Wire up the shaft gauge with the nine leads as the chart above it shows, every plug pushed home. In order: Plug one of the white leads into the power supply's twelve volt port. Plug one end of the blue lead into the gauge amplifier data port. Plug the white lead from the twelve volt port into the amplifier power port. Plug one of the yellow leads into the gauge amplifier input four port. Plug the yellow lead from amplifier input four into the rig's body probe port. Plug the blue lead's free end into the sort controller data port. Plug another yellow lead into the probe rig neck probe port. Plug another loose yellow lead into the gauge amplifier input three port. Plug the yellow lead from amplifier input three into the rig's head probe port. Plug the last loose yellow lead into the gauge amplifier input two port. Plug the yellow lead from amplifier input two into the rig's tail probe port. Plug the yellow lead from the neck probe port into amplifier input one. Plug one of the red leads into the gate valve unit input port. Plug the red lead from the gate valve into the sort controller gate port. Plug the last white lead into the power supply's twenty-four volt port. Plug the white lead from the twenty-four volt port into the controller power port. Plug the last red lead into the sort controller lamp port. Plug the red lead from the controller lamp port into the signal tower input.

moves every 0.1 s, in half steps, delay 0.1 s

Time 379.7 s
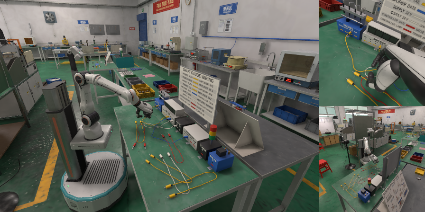C525 R464667545482596523589506545009t524545654i525589656m509562605r486557594l470556585e354581546

R489512510502492504500
hold
hold
R499500498
hold
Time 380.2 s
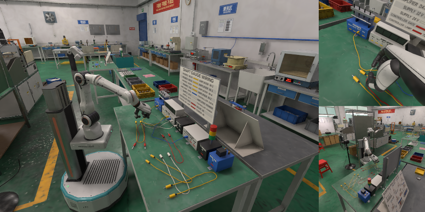C525 R462669546480595522587507549009t524545654i525589656m509562605r486557594l470556585e355581546

hold
hold
R501500497
hold
hold
R498498501
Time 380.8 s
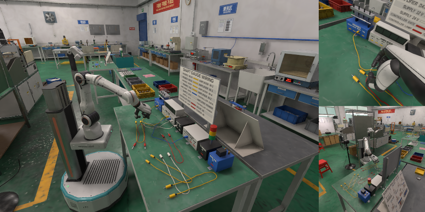C525 R462670546480595522587507549009t524545654i525589656m509562605r486557594l470556585e355581546

hold
R498500510
R497502526497504499500
R496508545496510496500
R496514558493514495500
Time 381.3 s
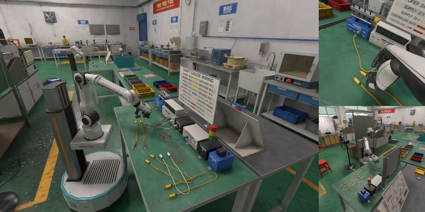C525 R462670550480596522588507547009t524545654i525589656m509562605r486557594l470556585e354581546

R495520561493516495500
R494524555494516492500
R495530543494516492500
R496534531494518492500
R497536521495516494500
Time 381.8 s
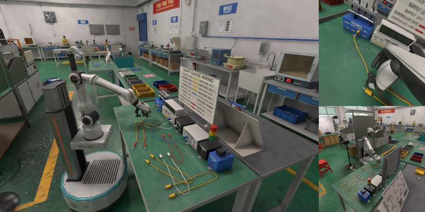C525 R462678564489598517595505532009t524545654i525589656m509562605r486557594l470556585e341582548

R497536513496512496500
R500532504498508496500
R501526502
R505518502500502500500
R516508501
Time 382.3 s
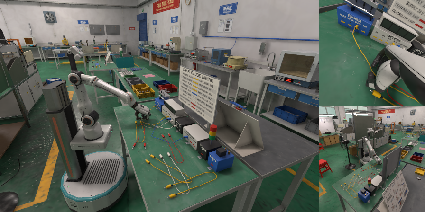C525 R462686566491598516597504525009t524545654i525589656m509562605r486557594l470556585e341582548

R528500502
R538498501
R541498502
R537500502
R530498501
